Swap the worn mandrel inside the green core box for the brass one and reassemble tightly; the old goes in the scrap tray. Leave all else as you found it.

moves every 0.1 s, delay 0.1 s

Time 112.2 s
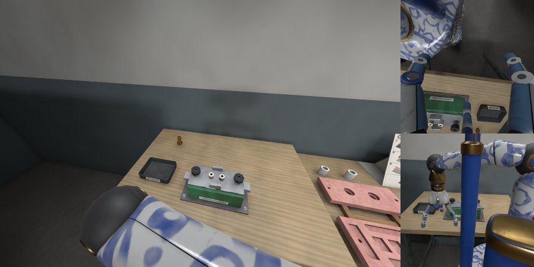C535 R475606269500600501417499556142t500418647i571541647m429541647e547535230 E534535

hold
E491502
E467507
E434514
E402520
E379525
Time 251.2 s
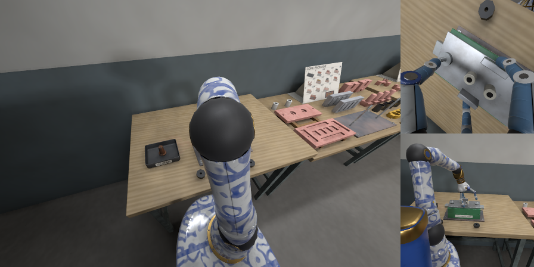C546 R538616370534593510411536473122t500433649i560534648m438534647e508535286 E482546

Rt500487498m492505499
hold
Rt500497499i501501500
hold
R500495500t500505500i496498500m504498500
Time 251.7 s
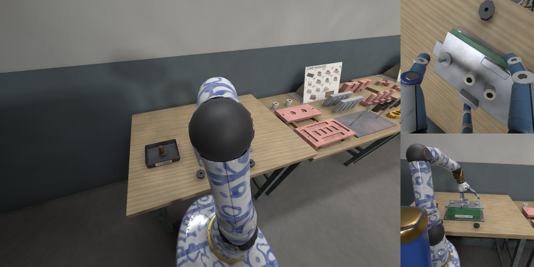C546 R538616370534593510411536473142t500418647i571541646m429541646e508535286 E482546

R499479500t500510500i491495500m509495500
R494469493499499501500t500512500i490494500m510494500
R481476476496494505500t500510500i490495500m510494500
R469490461493490508500t500507500i490495500m510494500
R465499454493489509500t500505500i490494500m510494500
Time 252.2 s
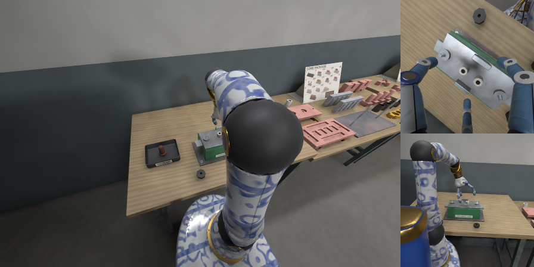C546 R532606364529595509411530467119t500432647i558534647m442533647e519532280 E482546

R464503453493488510500t500505500i491494500m510494500
R465510453493488510500t500506500i491494500m510494500
R465519454494489510500t500507500i490494500m510494500
R468529459494490510500t500508500i490494500m510494500e525508499
R474535466495491508500t500509500i490494500m510494500e516505503
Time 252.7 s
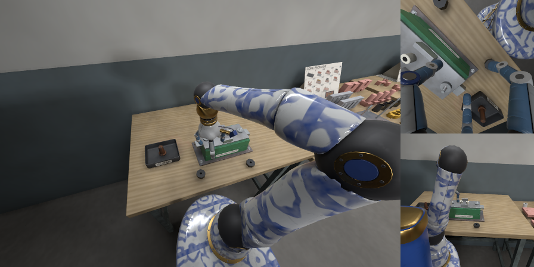C546 R511613339511599504417511446089t500442647i543525647m457524647e552535273 E482546

R479537473496493507500t500509500i491495500m505498500
R484534478497495506500t500508500i495498500m505498500
R489527484498497504500t500510500i497498500m504498500
R493518490499498503500t500501499i497498499m503498499
R497509495t500509498i487492496m513492496
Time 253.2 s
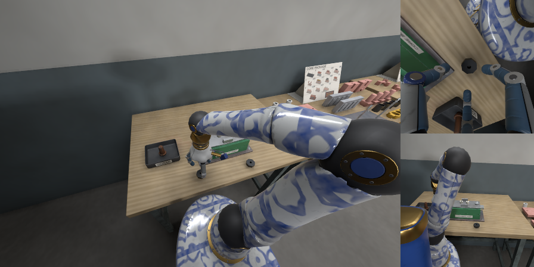C546 R501630327501600500422501437065t500456647i534519647m466520647e555536275 E482546

Rt500504500i499500500m501500500
Rt500504501i503502501
Rt500501501
hold
Rt500501500
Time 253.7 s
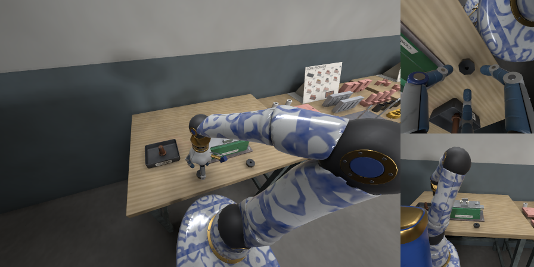C546 R501631326500600500423500436059t500462647i532519647m468519647e555536275 E482546

Rm499500500
hold
R500504500
R501516500
R502525500
R501525501
R500519500
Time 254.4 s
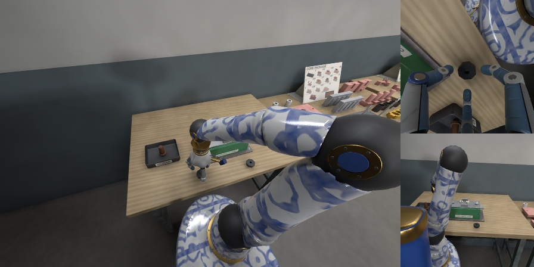C546 R501638326500600499423500436060t500462647i533519647m467519647e551535276 E482546

R500510500
hold
hold
hold
hold
R500499500t500504500i497498500m503498500
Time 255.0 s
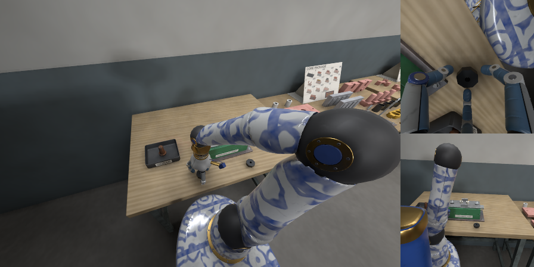C546 R501643327500600500423500436060t500462647i533519647m467519647e546533277 E482546

R500499500501499500500t500505500i496497500m504497500
Rt500505500i496498500m504498500e505502501
R501500500500500500500t500505500i496498500m504498500
Rt500505500i496498500m504498500
R500500500t500505500i496498500m504498500
